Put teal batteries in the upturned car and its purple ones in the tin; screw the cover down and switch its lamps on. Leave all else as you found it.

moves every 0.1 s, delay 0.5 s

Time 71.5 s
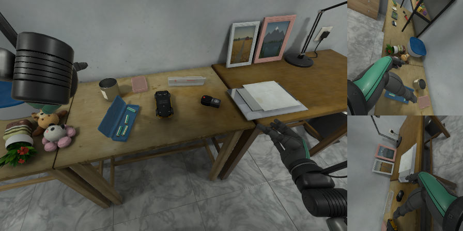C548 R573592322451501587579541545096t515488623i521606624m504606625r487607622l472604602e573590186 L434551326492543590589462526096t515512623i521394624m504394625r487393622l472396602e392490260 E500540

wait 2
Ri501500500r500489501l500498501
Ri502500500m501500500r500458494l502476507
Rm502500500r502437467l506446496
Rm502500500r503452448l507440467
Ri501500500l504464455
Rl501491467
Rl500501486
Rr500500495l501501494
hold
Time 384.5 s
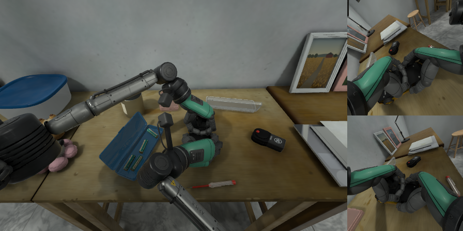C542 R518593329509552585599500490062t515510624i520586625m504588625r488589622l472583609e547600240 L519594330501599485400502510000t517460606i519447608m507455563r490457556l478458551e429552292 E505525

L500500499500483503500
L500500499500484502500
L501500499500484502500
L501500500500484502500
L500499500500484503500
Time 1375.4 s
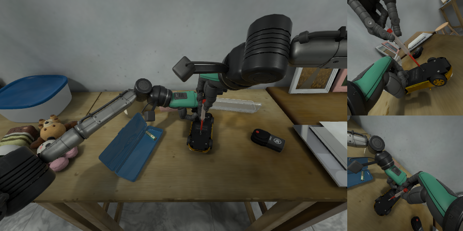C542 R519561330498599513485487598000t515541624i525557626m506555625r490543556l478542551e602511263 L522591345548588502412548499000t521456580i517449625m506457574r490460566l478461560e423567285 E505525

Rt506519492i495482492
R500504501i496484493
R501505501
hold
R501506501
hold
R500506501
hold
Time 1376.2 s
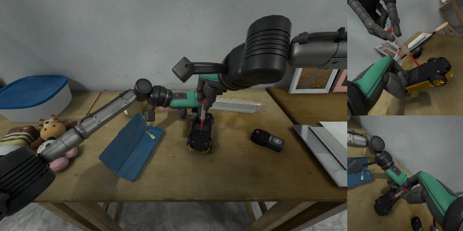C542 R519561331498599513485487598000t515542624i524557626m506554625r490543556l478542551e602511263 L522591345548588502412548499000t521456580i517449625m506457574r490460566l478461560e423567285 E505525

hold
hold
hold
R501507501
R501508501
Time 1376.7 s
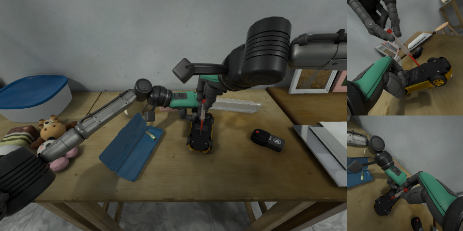C542 R519562331498599513485487598000t515542624i525558626m506554625r490543556l478542551e602511264 L522591345548588502412548499000t521456580i517449625m506457574r490460566l478461560e423567285 E505525

R501508501499502500500
R501508501499504500500
R500508501499507500500
R500507500499509500500 Li500499500
R501507500499510500500
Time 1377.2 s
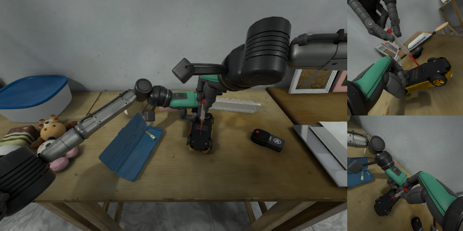C542 R519562331498599513485487598000t515542624i525558626m506554625r490543556l478542551e602511264 L522591345548588502412548499000t521456580i517449625m506457574r490460566l478461560e423567285 E505525

R501508501499510500500t506517493i496483493
R500508501499509500500t503520491i497487495m499491495
R500507501499507499500
hold
hold
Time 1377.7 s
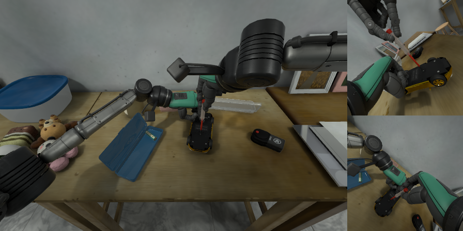C542 R519562331499599514493486599000t514542624i525557626m506554625r490543556l478542551e600511265 L522591345548588502412548499000t521456580i517449625m506457574r490460566l478461560e423567285 E505525

hold
R501506501499500500500
hold
hold
hold
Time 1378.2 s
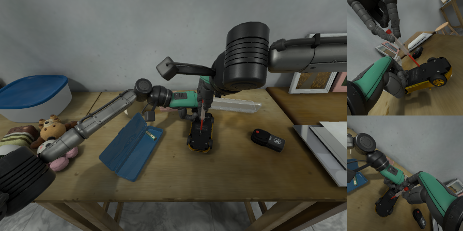C542 R519562330501599514505486599000t513545623i526557626m505553624r490543556l478542551e597510267 L522591345548588502412548499000t521456580i517449625m506457574r490460566l478461560e423567285 E505525

hold
R501505501499498500500t504515494i495488496m501494497
R502504501499496500500t504513495i496490497m501495498
R502503501499495499500t504511496m500496498
R502502501499495499500t502509496i496489496m500496498
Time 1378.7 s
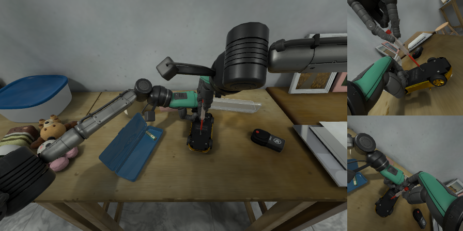C542 R519562330500599514505486599000t513545623i526557626m505553624r490543556l478542551e597510267 L522591345548588502412548499000t521456580i517449625m506457574r490460566l478461560e423567285 E505525

R501501501499496500500t502509497i496490496m500497498
R501500501499497500500t502508498i496490497e501496497
R501499501i497490497m500497499e501497498
R501498502t502508497i497490497e500497499
R500497502
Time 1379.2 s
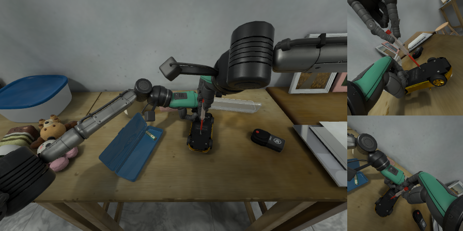C542 R519562330500599514501486599000t514545623i526559627m506553624r490543556l478542551e598510266 L522591345548588502412548499000t521456580i517449625m506457574r490460566l478461560e423567285 E505525

R500494501
R500497500
hold
hold
R500496501500500501500 L498500501
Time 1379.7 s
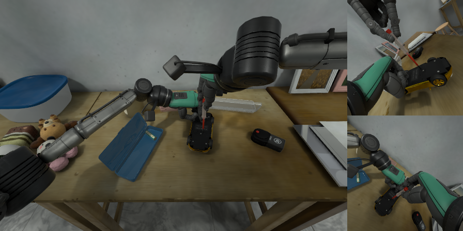C542 R519561330500599513497487599000t514545623i526560627m505553624r490543556l478542551e599510265 L522591345548588502412548499000t521456580i517449625m506457574r490460566l478461560e423567285 E505525

R500491500500500502500 L495492502
R500488500500500502500 L493484504499500500500
R500488499500500502500 L491478503497499499500i499500500
R500488498500500502500 L486475503491497496500i499500500
R500488498500500502500 L480474504484494493500i500499500
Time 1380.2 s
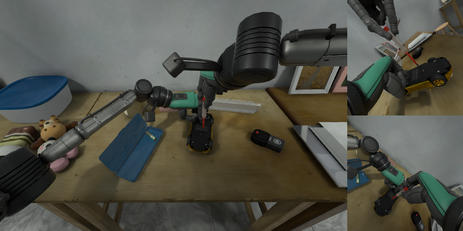C542 R519560330500599513497487599000t514545623i526559627m505552624r490543556l478542551e599509265 L522592345548588502412548499000t521456580i517449625m506457574r490460566l478461560e423567285 E505525

R500488499 L476477505479492491500
R500489500500500502500 L475479504478491490500i500499500e485498496
R500493500 L474481503477492490500
R500497499 L475481503477492490500i500498501
L478482501477492490500i500498501
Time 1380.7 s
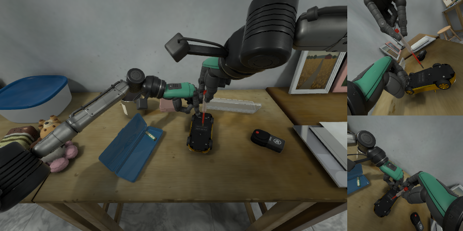C542 R519554330496599513497487599000t514545623i526559627m505552624r490543556l478542551e600508263 L517582346550586496414550493000t521456580i517452624m506457574r490460566l478461560e421564285 E505525

L481484500477491491500
L486488496477491490500
L491490494478491490500
L496493491478491490500e484506486
L499493490477491490500e483504485
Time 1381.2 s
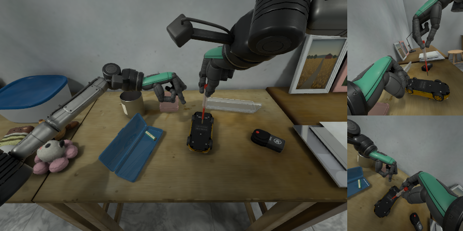C542 R519550329494599513498487599000t514545623i526559627m505552624r490543556l478542551e601508262 L505571348565571473426553460000t521456580i518454624m506457574r490460566l478461560e414563283 E505525

L500496488477491490500
L501496487478491490500
L502496486478491490500
L503496486477491490500
L503496486477491490500
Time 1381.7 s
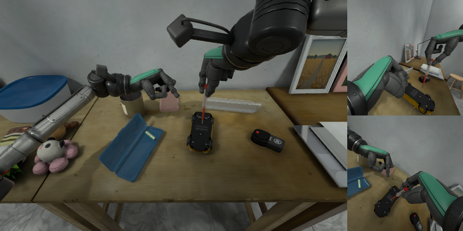C542 R519550329494599513498487599000t514545623i526559627m505552624r490543556l478542551e601508262 L500564345580545462443542429000t521456580i518453624m506456574r490460566l478461560e406566277 E505525

L503497487479492490500
L502498491487495494500
L501499496495498498500
hold
Rt502507498 L500500501500500500500
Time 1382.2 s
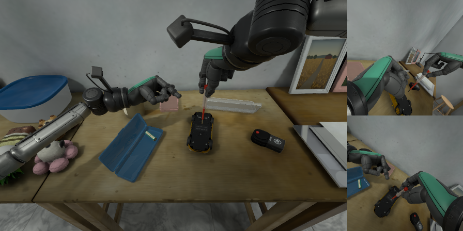C542 R519551329494599513498487599000t514545623i526559627m505552624r490543556l478542551e601508262 L501561338592515463461517409000t521456580i518453624m506456574r490460566l478461560e398568268 E505525

hold
hold
hold
R500499499
hold
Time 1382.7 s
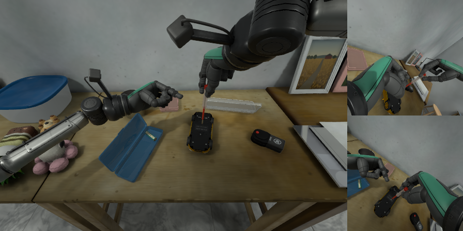C542 R519551329494599513498487599000t514544623i526559627m505552624r490543556l478542551e601508262 L502560335595504468468504405000t521456580i518453624m506456574r490460566l478461560e394568264 E505525

hold
R499500499
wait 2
Lt500499502i499497501m500500501
Lt499502517i499482504m499499511
Lt497519538i501466504m498486534
Lt495542539i502453499m499456546
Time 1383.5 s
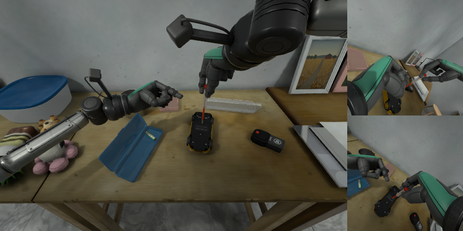C542 R519550329494599513498487599000t514544624i526559627m505552624r490543556l478542551e601508262 L502560336595504468468504405000t521456580i518453624m506456574r490460566l478461560e394568264 E505525

Lt496551522i505460496m501443535l501500500
Lt498535505i506475495m502456514
Lt499517499i505486497m502477502
Lt499507499i502492498
Lm500497499
hold
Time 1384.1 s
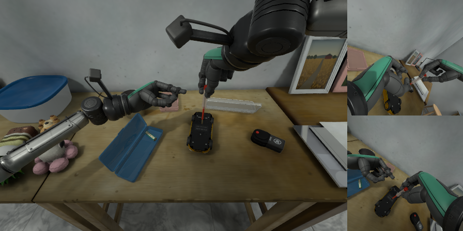C542 R519551329494599513498487599000t514544624i526559627m505552624r490543556l478542551e601508262 L502560336595504468468504405028t518474618i518421629m504441612r490460566l478461560e394568264 E505525

L502500499t500495501i500507501m500505499
L506500497t500489501i500512500m500511500
L510500496t500488501i500510500m500513500
Rt501508497 L511500496t500487500i500506498m500513500
L511500496t500488500i500507499m500512500
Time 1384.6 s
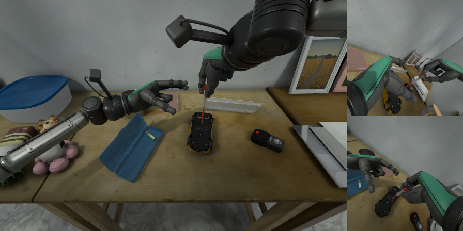C542 R519551329494599513498487599000t514544624i526559627m505552624r490543556l478542551e601508262 L502560336595504468468504405096t515512623i524395624m507394626r490460566l479461560e394568264 E505525

L510500497t500488500i500511500m500512500
L510499497t500488500i500513500m500512500e502497505
L510500496t500489500i500512500m500512500e501497505
L508500497t500490500i500512500m500512500
Lt500491500i500510500m500506500
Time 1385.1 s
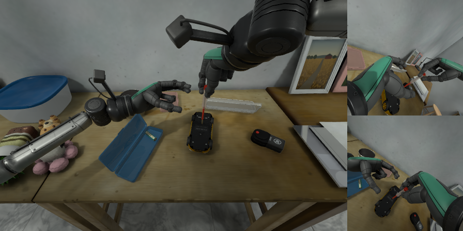C542 R519551329494599513498487599000t514544624i526559627m505552624r490543556l478542551e601508262 L505560334595504468468504405074t515498624i523409625m506409625r490460566l479461560e395568265 E505525

Lt500496500i500505500m500505500
Lt500497500i500503500m500503500
Lm500501500
Lt501494498i500504499m500502499r500500498l500499498
Lt500499500i501500500m500501500r500500499l500500499
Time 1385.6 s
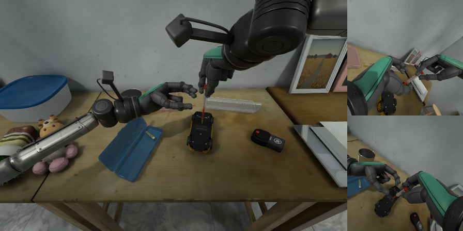C542 R519550329494599513498487599000t514544624i526559627m505552624r490543556l478542551e601507262 L510560332595504468467504406037t515480624i523427625m506428625r490460566l479461560e396568267 E505525

Lt500496500i500501500m500502500
Lt500501501i500499501m500500501r500500501
hold
Li500499500
hold
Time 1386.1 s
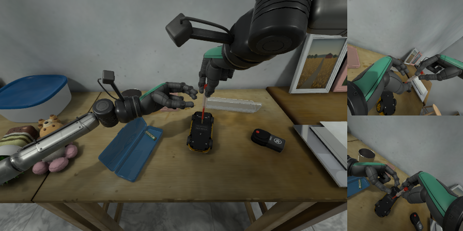C542 R519550329494599513498487599000t514544624i526559627m505552624r490543556l478542551e601507262 L510560333595504468468504405024t515473624i523434625m506433625r490460566l479461560e396567267 E505525

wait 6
L505502498499500498500
L510503497499500497500
L512504496499500497500
L511502497499500497500
L509502497
L507501497
L506500497
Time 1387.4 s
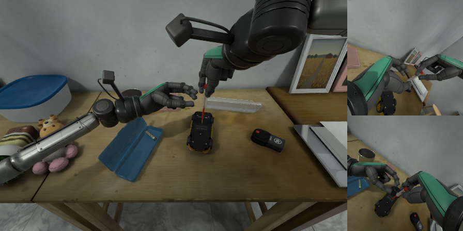C542 R519550329494599513498487599000t514544624i526559627m505552624r490543556l478542551e601507262 L511560332595503468468504405024t515473625i524434625m506434626r490460566l478461559e396568267 E505525

L506499498
L504499499
hold
hold
hold
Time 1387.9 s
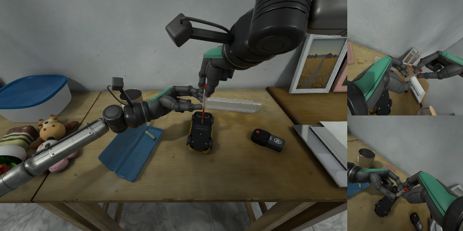C542 R519550329494599513498487599000t514544624i526559627m505552624r490543556l478542551e601507262 L516561331595498468468504405024t515473625i524434625m506434626r490460566l478461559e400572267 E505525

Lt500494500i500505500m500506500
hold
Lt500495500i500505500m500506500
Lt500495500i500505500m500506500
Lt500495500i500505500m500506500
Lt500495500i500506500m500501499
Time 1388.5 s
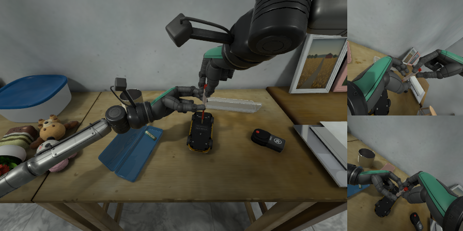C542 R519550329494599513498487599000t514544624i526559627m505552624r490543556l478542551e601507262 L517561330595498468468504405023t515472625i524434625m506434626r490460566l478461559e400572268 E505525

Lt500497498i500502499m500503498
Lt500492497i499503498m499505497r500500499l500499499
Lt501488495i499505497m499507497r500500497l501500497
Li499506498l501499497
Lr500500497
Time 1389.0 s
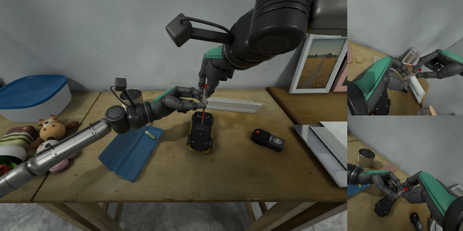C542 R519550329494599513498487599000t514544624i526559627m505552624r490543556l478542551e601507262 L517561330595498468468504405009t515466625i524441626m507442627r490460566l478461559e400572268 E505525

Lt501489497r500500497l501499498
Ll500500498
Lr500500497l500500498
hold
Lr500499497l500499498
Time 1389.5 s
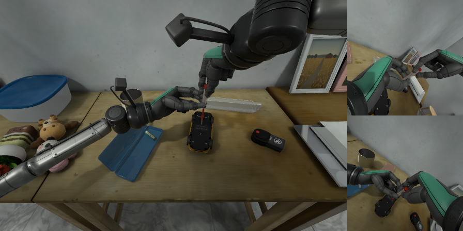C542 R519550329494599513498487599000t514544624i526559627m505552624r490543556l478542551e601507262 L517561330595498468468504405007t515464624i524442625m506443625r490460563l479460556e400572268 E505525

hold
hold
Lr500499499l500499499
hold
hold
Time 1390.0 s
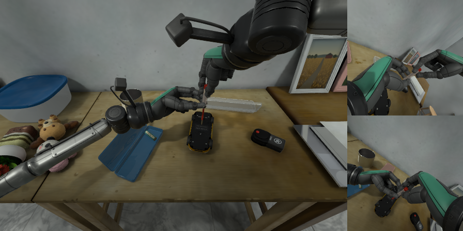C542 R519550329494599513498487599000t514544624i526559627m505552624r490543556l478542551e601507262 L517561330595498468468504405007t515465624i524442625m506443625r490460559l479460553e400572268 E505525

Lr499499499l500500499
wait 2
Rt500504499i498495499m500498499 Lt501485495i498507497m500507497r500499500
Rt500499500i500499500m500499500 Li498508497m500508497
Ri500501500m500501500
Rt500498500i500501500m500502500 Lt501485495
Rt500498500i499502500m500503500
Rt500497500i499502499m500504500
Rt500490501i499507499m500511501r500498504l501498502
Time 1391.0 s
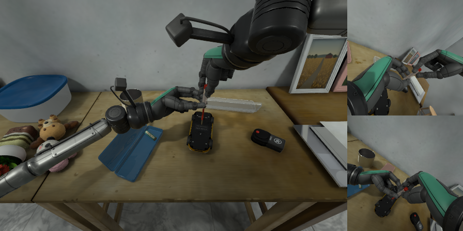C542 R519550329494599513498487599000t514544624i526560627m505552624r490543556l478542551e601507262 L517561330595498468468504405007t515464624i523442625m506443625r490457556l478458551e400572268 E505525

Rt501485501i499511498m501518501l500499502
Ri498509498m501519501r500498507l500498505
Rt501492500i498502499m501507500r500500504l500499504
Ri499497500m500498500r500500504
Ri500496500m500495500l500500502
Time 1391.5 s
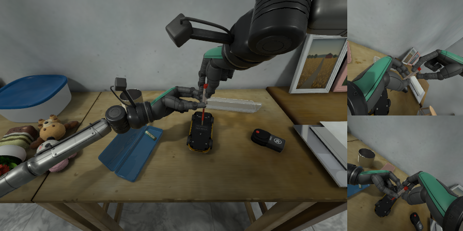C542 R519550329494599513498487599004t514540624i526564627m505555624r490543556l478542551e601507262 L517561330595498468468504405007t516464624i523442625m507443626r490457556l478458551e400572268 E505525

Ri500497500r500500502
Rl500500502
Rr500499501
Rr500499501l501500501
hold
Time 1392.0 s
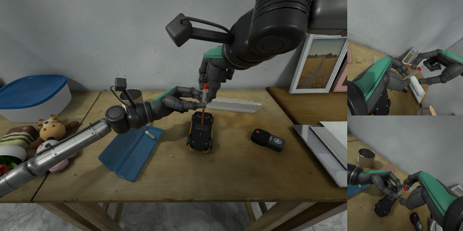C542 R519550329494599513498487599030t515526625i524571625m506570625r490541564l478540557e601507262 L517561330595498468468504405007t516464624i523442625m507443626r490457556l478458551e400572268 E505525

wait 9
R501496503t500503499
R502493507500500501500t501507499i500498500m500498500r500500499l500500499e499496499
R510491507500501505500t500502500i500501500m501500500r499500500l500500501
R519491504501502510500t500504499i500498499m500498499r500500499l500500499
R522493500501503514500t499496500i500499500m500500501r500500501l500500501 L501500499
R520495498502503517500i500500501m500500501
R515498496502504521500
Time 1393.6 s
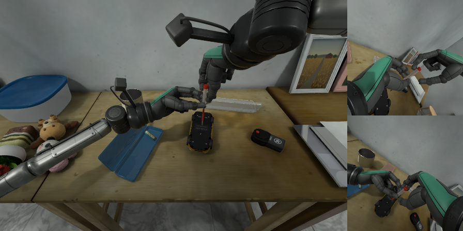C542 R519550329494599513498487599027t515526624i524568625m506568625r490540566l479539559e601507262 L517561330595498468468504405007t516464624i523442625m507443626r490457556l478458551e400572268 E505525

R512501495502505523500t500499501
R509502493502505524500
R508503493502504524500 Lt500484495
R507504493502504525500
R507505494502504525500
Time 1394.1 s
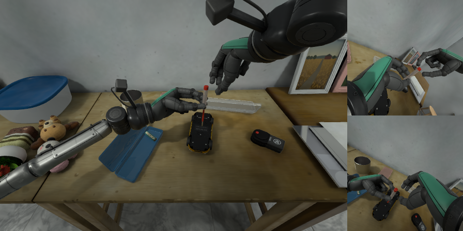C542 R526547331477596515504485599025t515527624i524567625m506567626r490540566l479539559e609512255 L518561330595498468468504405007t516464624i523442625m507443626r490457556l478458551e401572268 E505525

R505505494502505524500
R504506495502505524500
R502506497502504523500
R501506498502504522500
R499507499502504522500
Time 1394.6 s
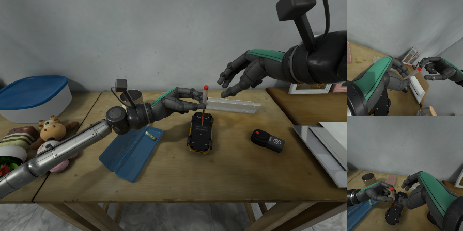C542 R529547329442578522518486597026t515526625i524568626m506567626r490540566l479539560e620524241 L518561330595498468468504405007t515464624i523442625m507443626r490457556l478458551e401572268 E505525

R497508500502504522500
R496508501502504522500
R496507501502504521500
R496505501501503517500
R496503500501502512500e498519501
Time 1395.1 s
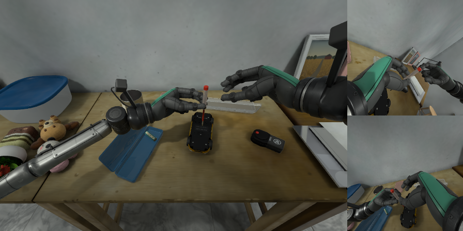C542 R530549327418548531530491595026t515526625i524568626m506567626r490540566l479539560e624532230 L518561330595498468468504405007t515464625i523442625m507443626r490457556l478458551e401572268 E505525

R497502500501502510500e497526499
R498503500501502509500
R499503501501502508500
hold
R500501500500501502500
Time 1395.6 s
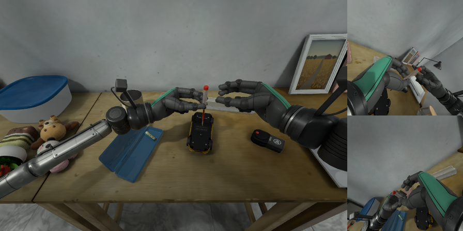C542 R528552328409516537538500593026t515526625i524568626m506567626r490540566l479539560e624540229 L518561330595498468468504405007t515464625i523442625m507443626r490457556l478458551e401572268 E505525

hold
hold
Re499505498
Re497510497
Re495517495
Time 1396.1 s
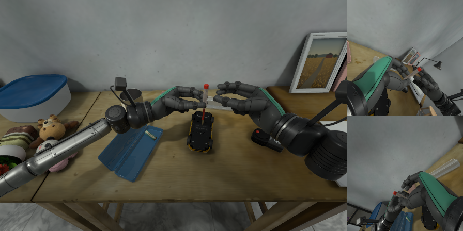C542 R527552328408503540540504592026t515526625i524568626m506567626r490540566l479539560e622551228 L518561330595498468468504405007t515464625i523442625m507443626r490457556l478458551e400571268 E505525

Re494521495 Lt500484494i499507498
Re492525494
Re490526494
Re488527494
Re487528494
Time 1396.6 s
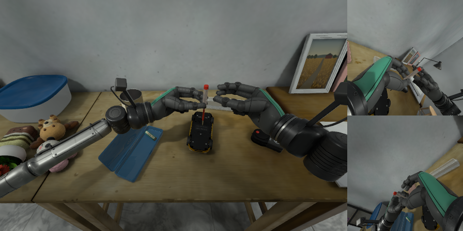C542 R527552328409502540540504591026t515526625i524568626m506567626r490540566l479539560e621553228 L518561330595498468468504405007t515464625i523442625m507443626r490457556l478458551e401572268 E505525

Re484529494
R499499500e481530494
Re478531493
Re480527494
hold
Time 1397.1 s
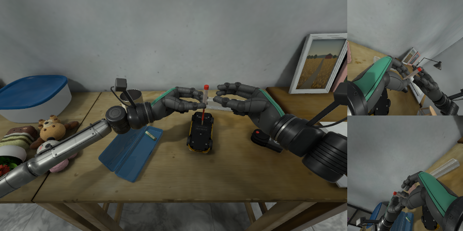C542 R527552328409503540540505591026t515526625i524568626m506567626r490540566l479539560e617565225 L518561330595498468468504405006t515464624i523442625m507443626r490457556l478458551e401572268 E505525

hold
hold
hold
R495498501501500500500
R490497502
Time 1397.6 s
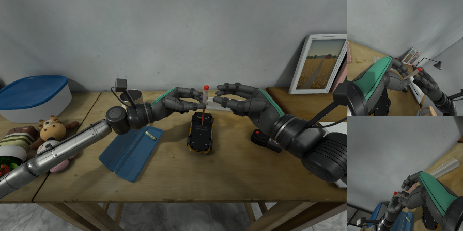C542 R527552328409503540540505591026t515526625i524568626m506567626r490540566l479539560e608580222 L518561330595498468468504405006t515464624i523442625m507443626r490457556l478458551e401572268 E505525

R488498503501500500500
R489499502501500500500
R491499502
R493499502
R494500503
R494499503
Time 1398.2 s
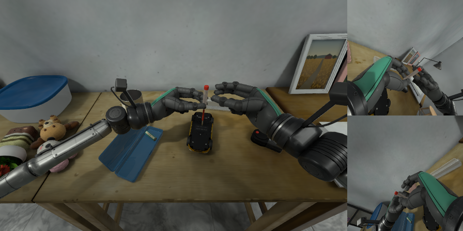C542 R525552328409502540540504591026t515526625i524568626m506567626r490540566l479539560e606582223 L518561330595498468468504405006t515464624i523442625m507443626r490457556l478458551e401572268 E505525

hold
R498500500
hold
hold
hold
